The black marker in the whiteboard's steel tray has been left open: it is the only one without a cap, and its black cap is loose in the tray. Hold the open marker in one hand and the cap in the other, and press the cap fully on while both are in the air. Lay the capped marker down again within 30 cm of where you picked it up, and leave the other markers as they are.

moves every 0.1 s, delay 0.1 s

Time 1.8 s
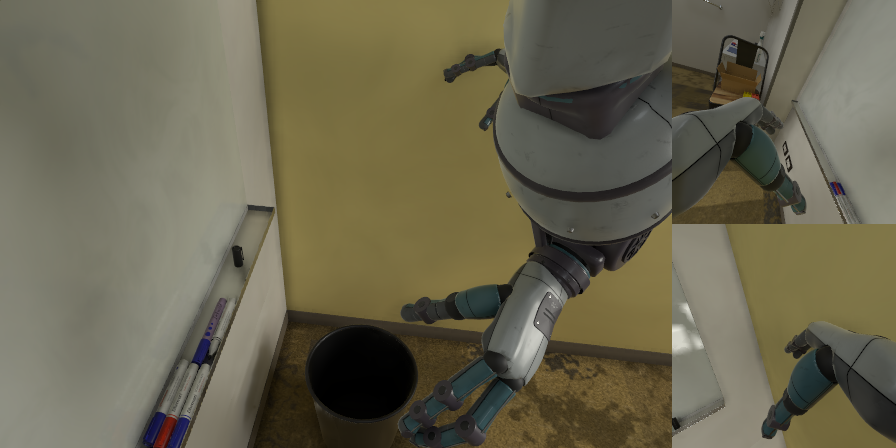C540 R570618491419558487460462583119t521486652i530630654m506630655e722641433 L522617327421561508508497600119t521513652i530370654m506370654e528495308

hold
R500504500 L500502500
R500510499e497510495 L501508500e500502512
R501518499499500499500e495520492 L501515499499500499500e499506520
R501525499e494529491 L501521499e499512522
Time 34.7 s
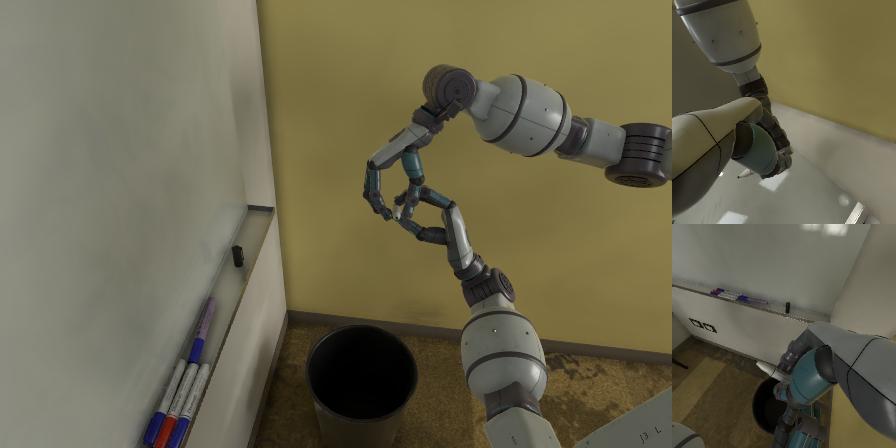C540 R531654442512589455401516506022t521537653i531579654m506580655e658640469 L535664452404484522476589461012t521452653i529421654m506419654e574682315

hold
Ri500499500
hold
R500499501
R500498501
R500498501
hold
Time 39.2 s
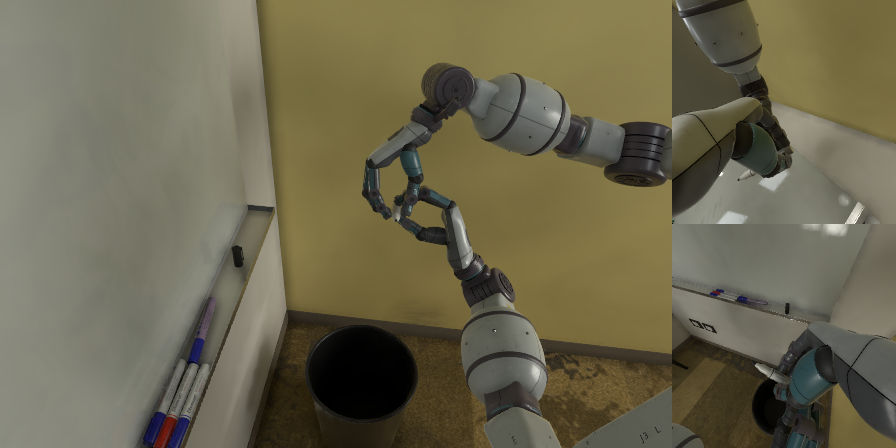C540 R530653442512589455401516506018t522539653i530576655m506578655e658639469 L536664452404484522476589461012t522451653i529420654m505419655e574682315

Rt500503501i500495500m500495500
Ri500497500m500495500
Rt500501500m500499500
Rt501509497i500493497m500497498
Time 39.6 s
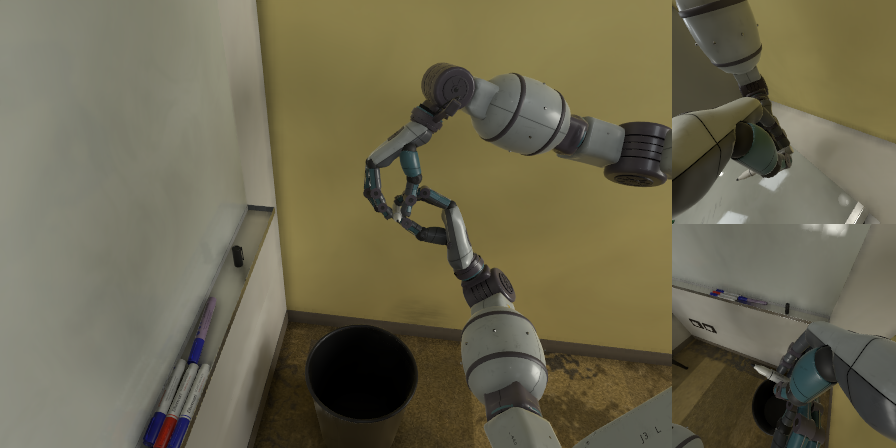C540 R530653442512589455401516506014t522540654i530574655m506574655e658639469 L536664452404484522476589461011t522451653i529420654m505419655e574682315

Rt502519494i499487495m500494497
Rt502526491i499483494m500491496
Rt502524491i499483494
Rt502524491
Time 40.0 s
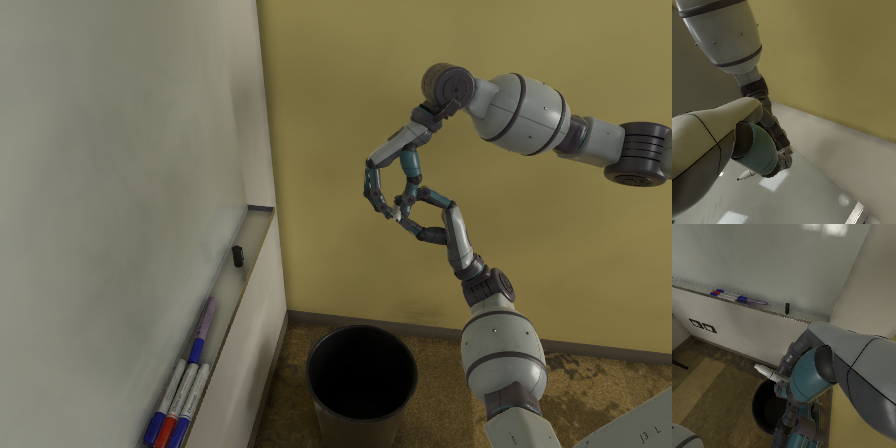C540 R530653442512589455401516506011t522542653i530572655m506574654e658639469 L536664453404484522476589461011t522451653i529420654m505419655e574682315

hold
Ri500482493m501491496 Lt500490497i501507499m501503499
hold
hold
Lt500492498i500505499
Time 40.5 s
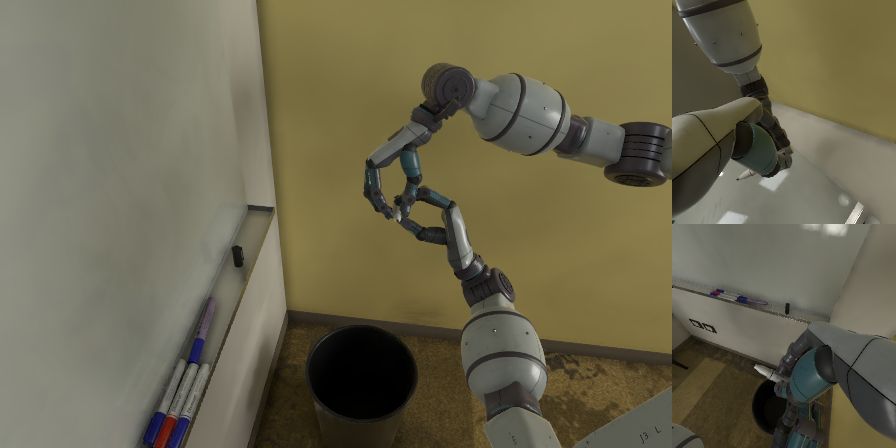C540 R530653442512589455401516506010t521542653i530572655m506574654e658639469 L536664452404484522476589461012t522451653i530420655m506419655e574682315

Lt500497499i500502499m500501499
R500500500 Lt500500499i500499500m499500500
Lt500501500m500499500
Li500499500m500499500
Lt500501500i500499500m500498500
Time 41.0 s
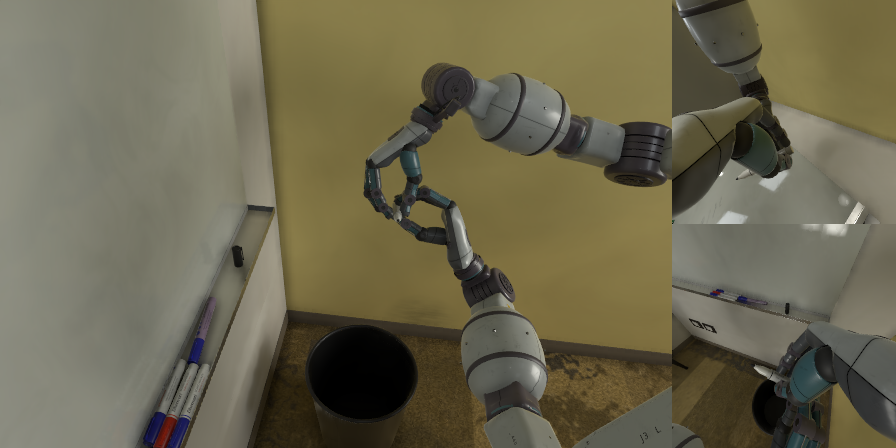C540 R530653442512589455401516506011t521542653i531572655m506574654e658639469 L536664452404484522476589461015t522453653i531419655m506418655e574682315

Lt500503500i500496500m500497500
Lt500510500i499494500m500494500
Lt500516500i499491500m500492500
Lt500515501i500492500m500492500
Lt500510500i500496500m500496500
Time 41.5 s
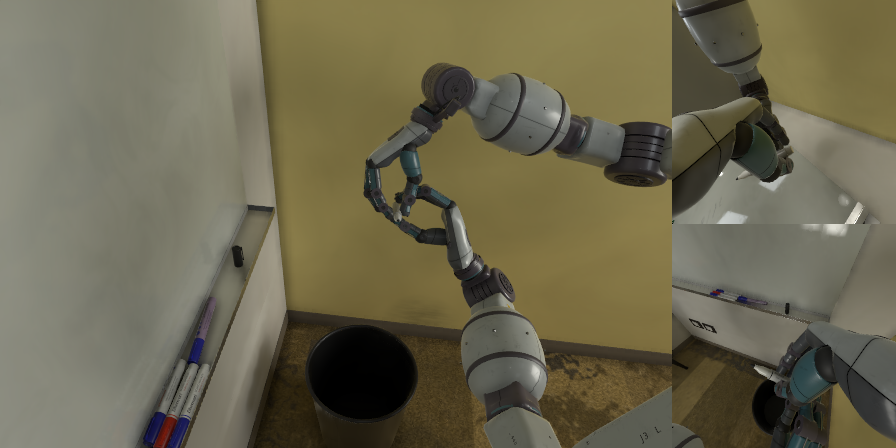C540 R530653442512589455401516506011t521542653i531572655m506574654e658639469 L535664452404484522476589461029t521462653i530412655m506412655e574682315

Li500500499m500500499
Li500502500m500502500
Lt500501500i500502500m500503500
Li500502500
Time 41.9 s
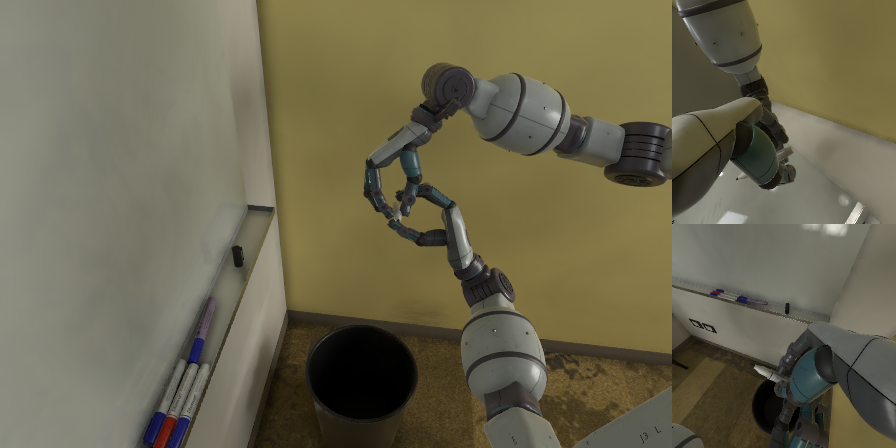C540 R530653442512589455401516506011t521542653i531572655m506574654e658639469 L535664452404484522476589461041t521472653i530410655m506410655e574682315

Li500502500m500502500
L501500500
Rt503525491 L507501499
L514503497e503502498
L524505494e508504496
